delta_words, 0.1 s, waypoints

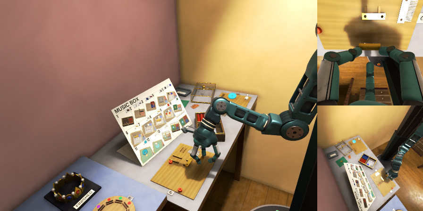R 128 659 698, 0 100 0, 89 0 46, 38, tips 0 -29 153, 26 15 153, -19 11 150. Base. Camera 734, -5 48 87, 99 10 0

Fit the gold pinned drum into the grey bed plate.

R up 31 tipaway 0 close 16t500507498i491495497m500500500 B501500500
